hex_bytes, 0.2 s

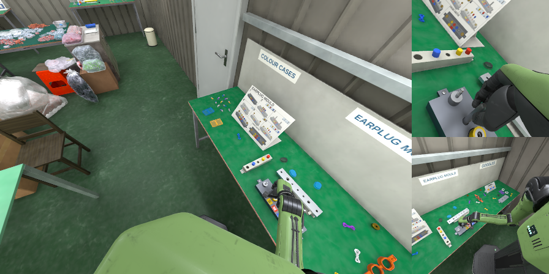R 358 749 194, 2 100 6, 56 -6 83, 6, tips 14 36 124, 23 57 125, 6 57 125, -11 43 55. Base. Camera 832, 0 81 58, 100 0 0

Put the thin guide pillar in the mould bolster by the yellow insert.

8018027F3800800800DF47FE7D28027FC82880380082C803800800800800800800
